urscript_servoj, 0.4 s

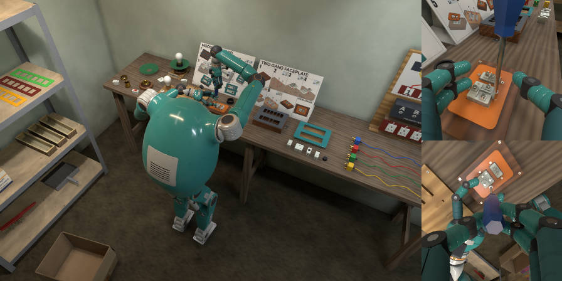R joints 113 27 -65 83 97 -100 -154, 450 62 1044, 0 1 -100, -56 -83 -1, 12, tips 0 -15 145, 12 17 146, -12 12 146. L joints 26 39 -12 120 80 -52 53, 456 72 914, 38 -87 -33, -92 -39 -1, 50, tips 0 34 145, 12 -33 147, -12 -33 147. Torso joints 450. Base. Camera -874 -666 2171, 59 34 -73, 50 -87 0
servoj([1.9757, 0.4781, -1.1306, 1.4495, 1.6998, -1.7535, -2.6965]) # right
rq_move(231) # right
set_thumb([0.000, -0.015, 0.145]) # right
set_index([0.012, 0.017, 0.146]) # right
set_middle([-0.012, 0.012, 0.146]) # right
servoj([0.4452, 0.6740, -0.2071, 2.0880, 1.4018, -0.9017, 0.9309]) # left
rq_move(155) # left
set_thumb([0.000, 0.034, 0.145]) # left
set_index([0.012, -0.033, 0.147]) # left
set_middle([-0.012, -0.033, 0.147]) # left
set_torso([0.450])
set_base([0.000, 0.000, 0.0000])

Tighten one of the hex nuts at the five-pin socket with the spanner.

servoj([1.9676, 0.4784, -1.1336, 1.4597, 1.6945, -1.7476, -2.6755]) # right
rq_move(255) # right
set_thumb([0.000, 0.002, 0.137]) # right
set_index([0.012, -0.001, 0.139]) # right
set_middle([-0.012, 0.003, 0.143]) # right
rq_move(153) # left
set_thumb([0.000, 0.035, 0.145]) # left
set_index([0.012, -0.033, 0.146]) # left
set_middle([-0.012, -0.033, 0.146]) # left
